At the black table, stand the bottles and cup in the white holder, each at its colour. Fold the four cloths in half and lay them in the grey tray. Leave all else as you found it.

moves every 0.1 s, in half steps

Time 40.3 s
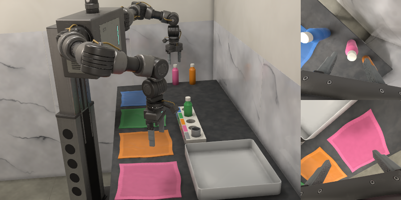C522 R497665567500600500469500405110e453573533 L527670839500600500585500553068e471579834

hold
L498510499
L500522500500500500497
L499538502
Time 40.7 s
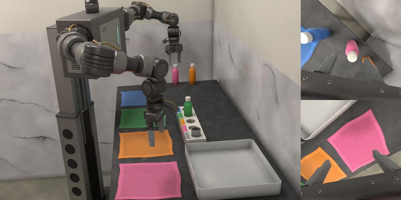C522 R497665567500600500469500405110e453573533 L527671839500600500585500553068e472579834

L501548502
L499558502502500501497
L500562500
L502560501
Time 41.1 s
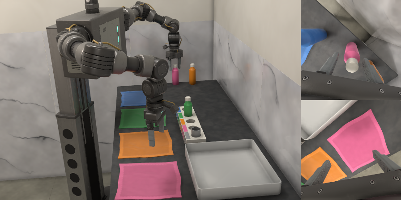C522 R497665567500600500469500405110e453573533 L527682840499600500585500553062e476580833

L501554502
L499542502
L500530500
L498516499501500498497
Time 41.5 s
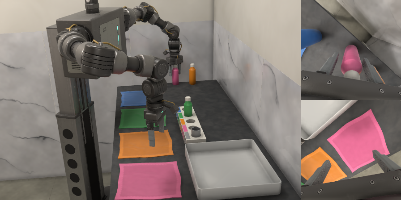C522 R497665567500600500469500405110e453573533 L527692840499600500585500553062e481581831

L500506500
hold
hold
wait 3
L500498500500500500497
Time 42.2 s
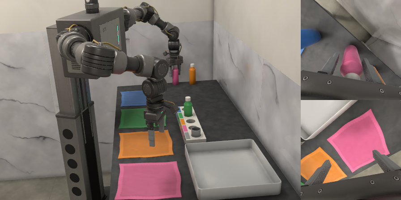C522 R497665567500600500469500405110e453573533 L527692840500600501585499553059e482581831

hold
L500500500500500500497
hold
L498500499500500500497
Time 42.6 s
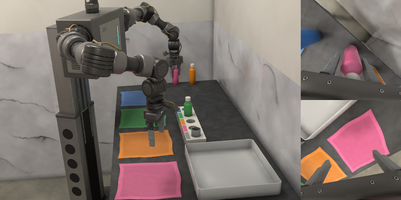C522 R497665567500600500469500405110e453573533 L527692840500600501585499553054e482582831

hold
L500500500500500500497
hold
L500500500500500500497
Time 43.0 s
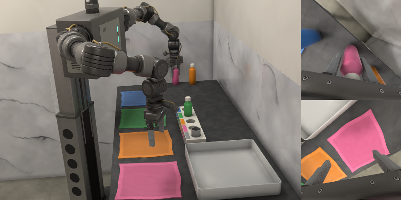C522 R497665567500600500469500405110e453573533 L527692840500600501585499553048e482582831

hold
L498500499500500500497
hold
L498500499500500500497
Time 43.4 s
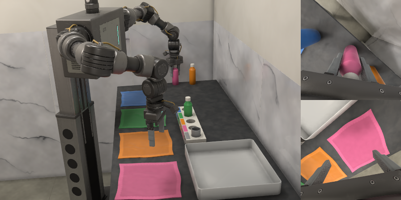C522 R497665567500600500469500405110e453573533 L527692840501600501585499553043e481581831

hold
L500500500499500502497
L500500500499500502497
L500500500500500500497
L500500500500500500497
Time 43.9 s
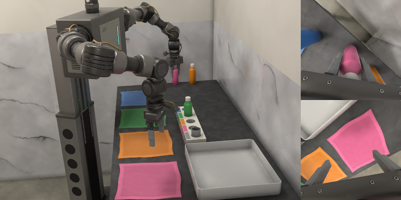C522 R497665567500600500469500405110e453573533 L527692840500600501585500553043e482582831

hold
L500500500500500500497
L500496500
L500476500
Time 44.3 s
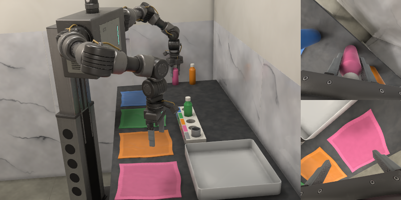C522 R497665567500600500469500405110e453573533 L527692840500600501585500553043e482582831

L501450496
L505424476500502500500e462492509
L508414452500504500500
L517432422500506500500
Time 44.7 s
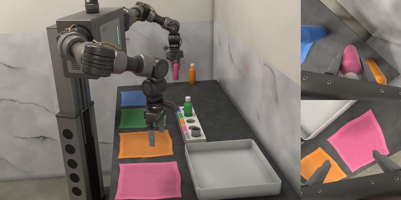C522 R497665567500600500469500405110e453573533 L528682837500600501585500553043e475580833

L522464398500508500500
L527488383500510500500
L527496381500510500500
L527496381498508499500
